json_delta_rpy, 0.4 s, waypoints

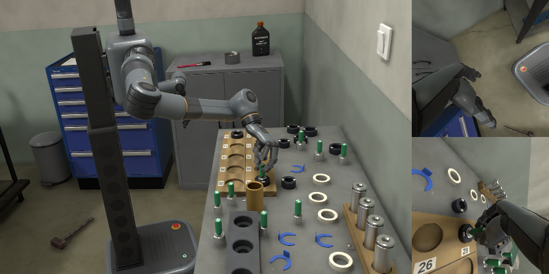R 380 -558 927, -31 -27 -91, 54 -84 6, 9, tips 16 33 123, 25 59 124, 6 58 124, -14 43 56. L 238 316 776, -62 9 -78, -78 -5 62, 96, tips 17 13 122, 29 -106 123, 6 -107 125, -18 -107 121. Base. Camera -11 -1564 1543, 19 89 -42, 97 -24 -8

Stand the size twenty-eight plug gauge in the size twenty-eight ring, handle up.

{"right": {"position": {"x": -1.9, "y": 0.5, "z": 0.0}, "rotation": {"roll": 0.3, "pitch": 0.4, "yaw": 0.0}, "grip": 0.13, "thumb": {"thumb_x": 0.1, "thumb_y": -1.3, "thumb_z": 0.0}, "index": {"index_x": 0.1, "index_y": 2.7, "index_z": 0.1}, "middle": {"middle_x": 0.0, "middle_y": 2.5, "middle_z": 0.3}, "ring": {"ring_x": 0.2, "ring_y": -0.4, "ring_z": 0.3}}, "left": {"position": {"x": 0.2, "y": -1.0, "z": 0.2}, "rotation": {"roll": 0.1, "pitch": 0.1, "yaw": 0.5}}}
